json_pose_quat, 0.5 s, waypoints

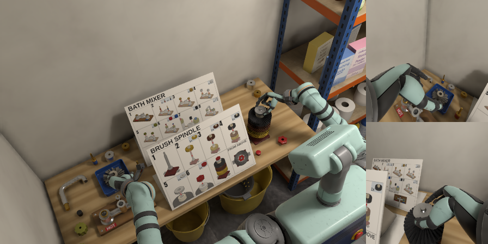R 533 -141 188, 4 72 -69, 100 -6 0, 26, tips 13 13 105, 13 66 106, 6 38 53. L 515 503 261, 66 -35 -66, -47 -88 0, 41, tips 13 -2 104, 12 -76 106, 5 -37 62. Base. Camera -192 533 1347, 57 -24 -78, -49 -87 -9
{"right": {"position": [0.533, -0.141, 0.188], "rotation": [0.269, -0.669, -0.632, -0.284], "gripper": 0.026, "thumb": [0.013, 0.013, 0.105], "index": [0.013, 0.066, 0.106], "middle": [0.006, 0.038, 0.053]}, "left": {"position": [0.515, 0.503, 0.261], "rotation": [0.097, 0.885, -0.220, 0.398], "gripper": 0.041, "thumb": [0.013, -0.002, 0.104], "index": [0.012, -0.076, 0.106], "middle": [0.005, -0.037, 0.062]}, "base": [0.000, 0.000, 0.000]}

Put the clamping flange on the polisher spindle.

{"right": {"position": [0.533, -0.141, 0.183], "gripper": 0.028, "thumb": [0.013, 0.012, 0.105], "index": [0.013, 0.068, 0.106], "middle": [0.006, 0.038, 0.052]}, "left": {"index": [0.012, -0.076, 0.105]}}
